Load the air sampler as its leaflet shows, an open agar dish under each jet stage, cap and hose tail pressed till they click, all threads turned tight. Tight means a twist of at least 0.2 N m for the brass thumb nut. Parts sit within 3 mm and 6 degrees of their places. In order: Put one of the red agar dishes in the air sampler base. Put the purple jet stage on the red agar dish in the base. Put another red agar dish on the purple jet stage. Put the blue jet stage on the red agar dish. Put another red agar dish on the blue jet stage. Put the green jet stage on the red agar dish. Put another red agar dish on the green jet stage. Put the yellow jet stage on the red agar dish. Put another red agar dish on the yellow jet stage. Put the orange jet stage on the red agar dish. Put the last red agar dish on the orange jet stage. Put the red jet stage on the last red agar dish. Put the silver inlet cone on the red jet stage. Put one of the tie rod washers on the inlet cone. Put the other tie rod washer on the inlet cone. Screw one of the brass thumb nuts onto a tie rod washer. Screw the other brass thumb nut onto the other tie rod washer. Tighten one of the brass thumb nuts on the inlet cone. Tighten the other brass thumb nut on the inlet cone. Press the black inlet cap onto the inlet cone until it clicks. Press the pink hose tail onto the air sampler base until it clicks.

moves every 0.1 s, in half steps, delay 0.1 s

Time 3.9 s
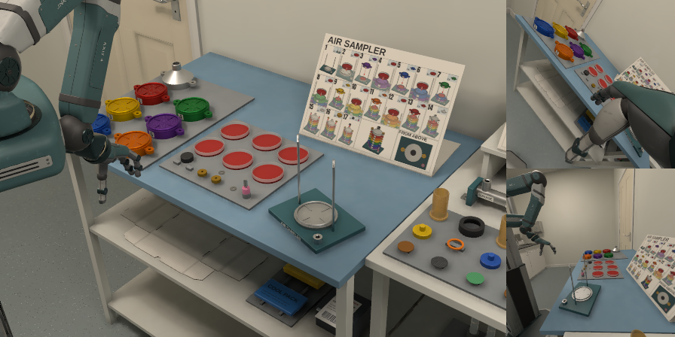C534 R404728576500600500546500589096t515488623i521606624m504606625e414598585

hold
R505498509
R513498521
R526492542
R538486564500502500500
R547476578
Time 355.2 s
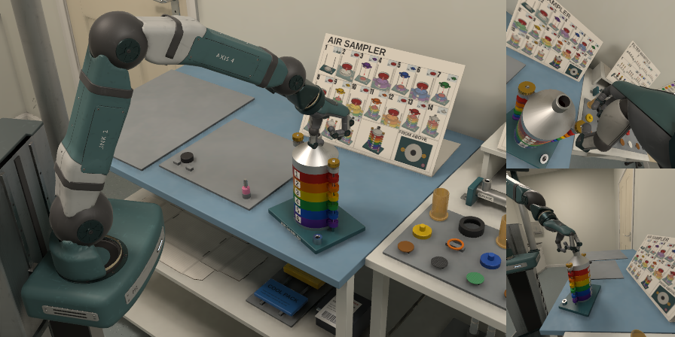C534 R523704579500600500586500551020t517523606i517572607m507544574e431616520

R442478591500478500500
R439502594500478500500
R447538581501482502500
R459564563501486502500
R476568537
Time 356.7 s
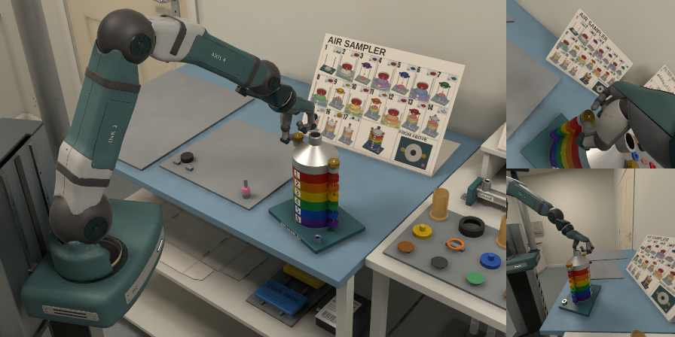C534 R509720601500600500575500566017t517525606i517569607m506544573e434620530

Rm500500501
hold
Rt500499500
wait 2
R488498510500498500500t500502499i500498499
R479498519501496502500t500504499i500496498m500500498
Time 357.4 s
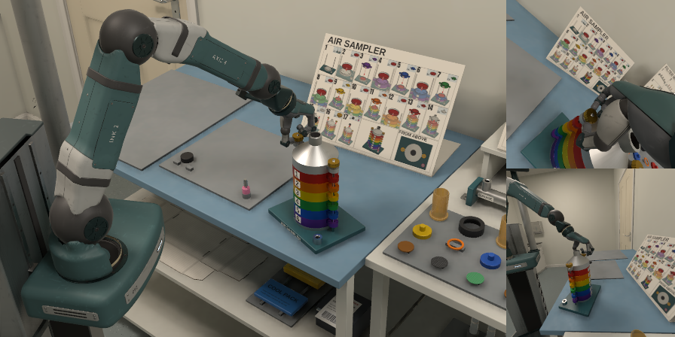C534 R508720602500600500574500567018t517524606i517570608m506544574e434620531

R473498508t500501500i500499500m500499500
R476500491t500502500i500498500m500500499
R495500485t501499501i500501501m500500501
R515500489500504500500t500499500
R524500484500506500500
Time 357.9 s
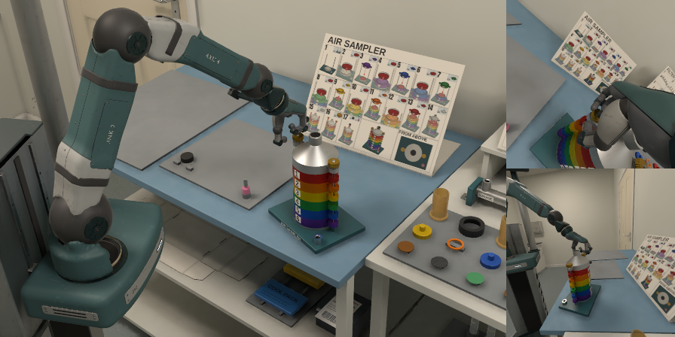C534 R505720602500600500574500567015t517526606i518569608m506543574e432619530

R523500474500506500500t500499500
R515500468500506500500i499498500
R512500471500506500500
R524500497i500496499
R536500522
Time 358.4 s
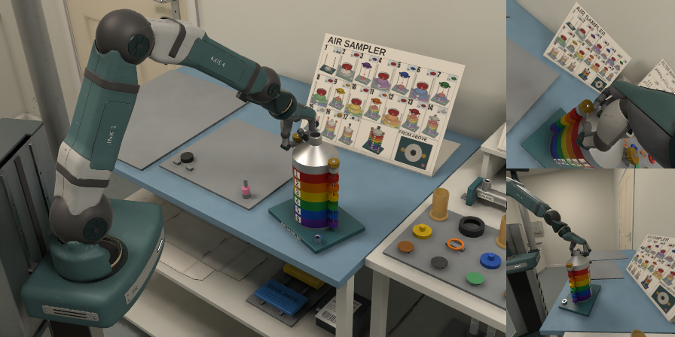C534 R511720597500600500577500564016t517525606i517569608m506543574e434620529

R521500527500498500500
R491500517500496500500i500501500
R476498516502494499500
R476498524502494499500
R485500532500494500500t502501500
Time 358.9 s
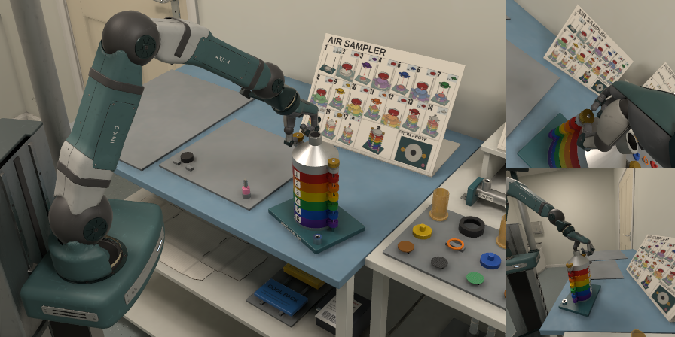C534 R510720603500600500575500566017t516524607i517569608m506543574e435621531

R488500529500494500500t502502499
R478500503t501503499
R468500472500500500500
R482498468500502500500t500501500
R509500481500504500500t499499500
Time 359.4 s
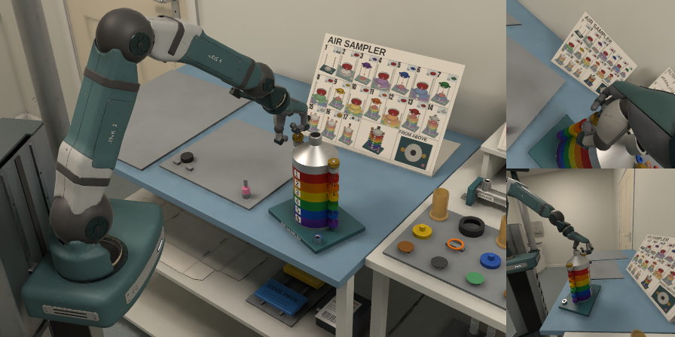C534 R504720602500600500574500568016t518526606i517570608m506543574e432619530

R525502486500506500500i500498499
R526500475501508502500
R515498466500508500500
R510500470500506500500
R522500497i500496499
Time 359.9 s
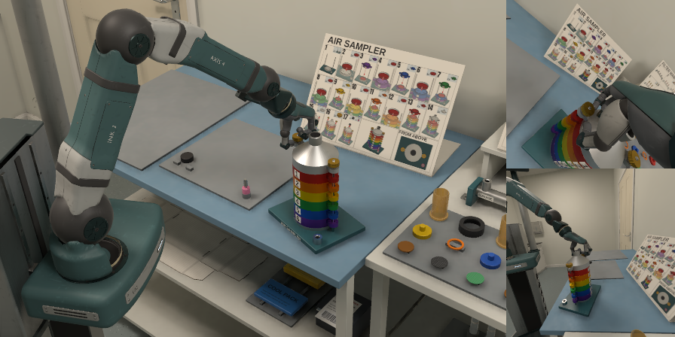C534 R509720596500600500577500564017t517525606i517570608m506543574e433619528

R537500524
R521502529500498500500i500499500
R491500519500496500500i500501500
R476498516500494500500
R475498522500494500500t502501500
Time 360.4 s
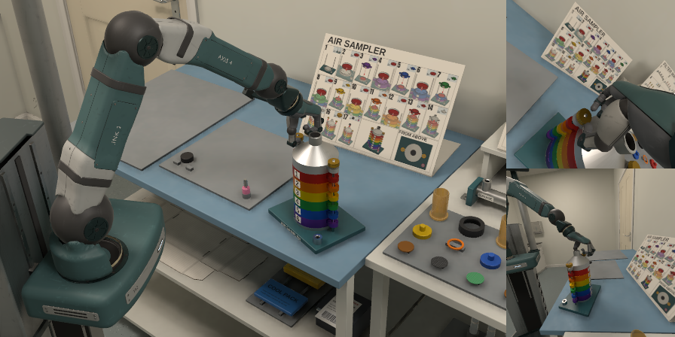C534 R511720601500600500576500565016t515524607i517568607m506543574e435621531

R482500531500494500500t503501500
R488500529500494500500
R478500503t503502499
R468500472500500500500t501502499
R484498467t500500499
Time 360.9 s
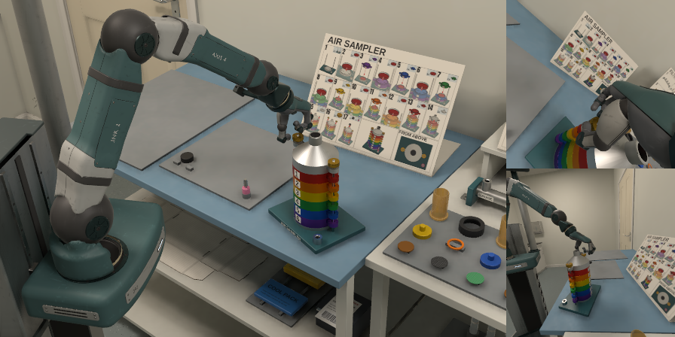C534 R505720603500600500573500568016t518525607i517568607m506543574e432619531

R509500481500504500500t499500500
R526502484500506500500
R527500473501508502500i499499500
R517498466500508500500i499498500
R510500472500506500500
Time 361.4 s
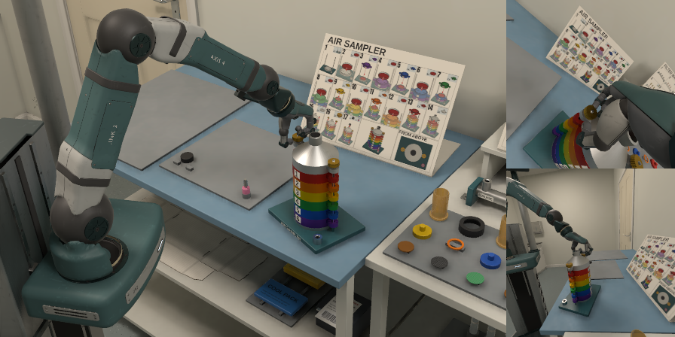C534 R509720598500600500577500564017t518525607i517571608m506543574e433619529

R523500499i500496500
R537500524i500498500
R530502524
R512500511i500501500
hold
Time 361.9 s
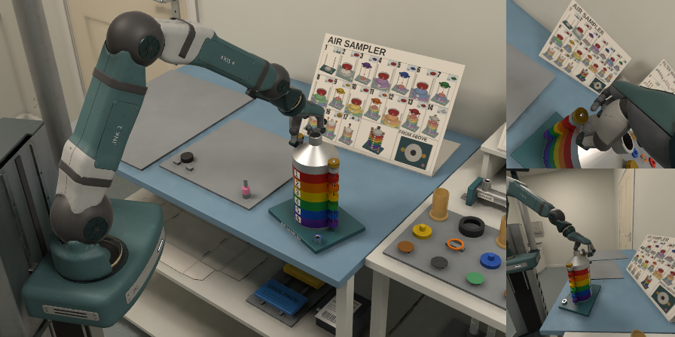C534 R514720600500600500577500563016t517525607i517568608m506543574e437621531

hold
R490500503500498500500
R480500508500496500500
R476500516500494500500
R476500524500494500500
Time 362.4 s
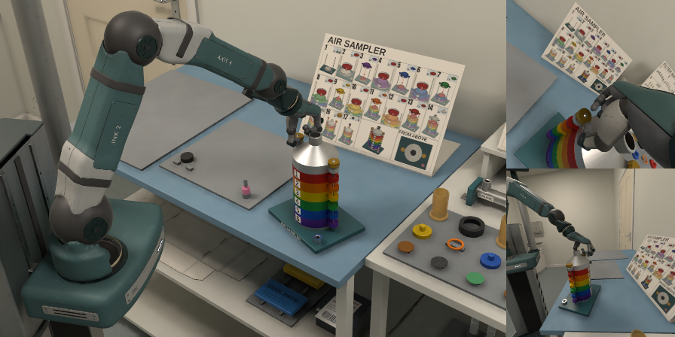C534 R511720601500600500576500565016t515525607i517569608m506543574e435621531

R482500531500494500500t503501499
R490500528500496500500
R480500502t502502498
R468500472
R482498468
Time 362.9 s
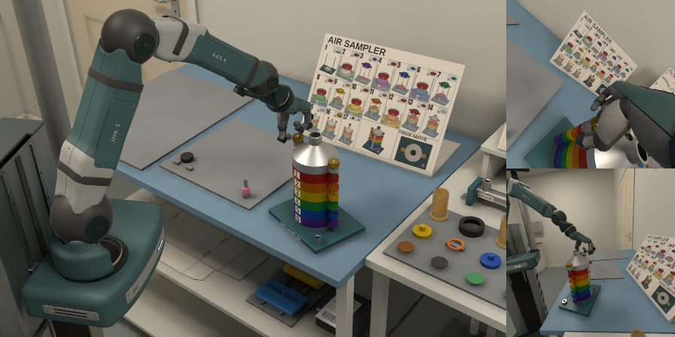C534 R505720603500600500574500568015t518526606i517569608m506543574e433619531

R509500483500504500500t499500501
R525502486500506500500
R524500476500506500500i500498499
R515498466500506500500
R510500472500506500500
